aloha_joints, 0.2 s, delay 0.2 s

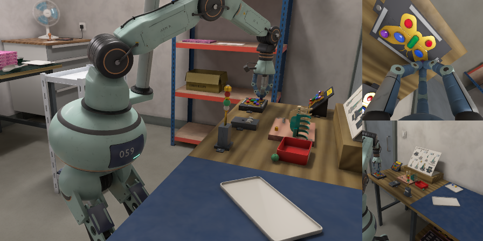R joints -70 54 57 -10 66 -46, 200 621 850, -1 -1 -100, -50 87 0, 1, tips 0 -9 147, 8 5 147, -7 4 147. Torso joints 199. Base. Camera 773 -633 1172, -60 73 -32, 77 64 2
[-1.224, 0.946, 0.991, -0.181, 1.158, -0.801, 0.01, 0.000, -0.009, 0.147, 0.008, 0.005, 0.147, -0.007, 0.004, 0.147, 0.199, 0.000, 0.000, 0.000]

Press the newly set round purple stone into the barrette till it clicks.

[-1.222, 0.956, 0.994, -0.182, 1.145, -0.800, 0.00, 0.000, -0.003, 0.144, 0.001, 0.000, 0.144, 0.000, 0.000, 0.144, 0.199, 0.000, 0.000, 0.000]
